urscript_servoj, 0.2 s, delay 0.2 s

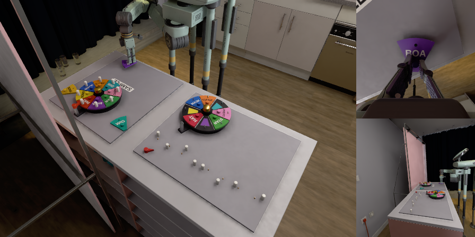R joints 118 101 -65 141 116 -97 56, 422 -194 53, 0 0 -100, -49 -87 0, 15. Torso joints 601. Base. Camera 1250 801 855, -54 -43 -72, -61 79 -1
servoj([2.0551, 1.7574, -1.1356, 2.4526, 2.0272, -1.6944, 0.9777])
rq_move(222)
set_torso([0.601])
set_base([0.000, 0.000, 0.0000])

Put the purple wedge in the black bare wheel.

servoj([1.8227, 1.8660, -1.0461, 2.5155, 2.1684, -1.6115, 1.1510])
rq_move(254)
set_base([0.000, 0.000, 0.0001])
